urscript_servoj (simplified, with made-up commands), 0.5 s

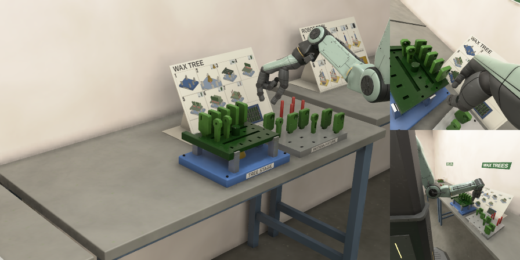R joints 86 13 91 38 -80 -45, 266 -513 168, 19 5 -98, 79 -60 13, 10, tips 20 36 148, 21 76 150, 8 53 89, -13 48 79. Torso joints 824. Base. Camera 1071 1332 863, -26 -89 -38, -96 28 2
servoj([1.5012, 0.2241, 1.5959, 0.6660, -1.3908, -0.7896])
rq_move(233)
set_thumb([0.020, 0.036, 0.148])
set_index([0.021, 0.076, 0.150])
set_middle([0.008, 0.053, 0.089])
set_ring([-0.013, 0.048, 0.079])
set_torso([0.824])
set_base([0.000, 0.000, 0.0000])

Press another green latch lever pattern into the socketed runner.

servoj([1.5698, 0.1637, 1.5506, 0.5704, -1.1493, -0.5723])
rq_move(234)
set_ring([-0.013, 0.049, 0.079])
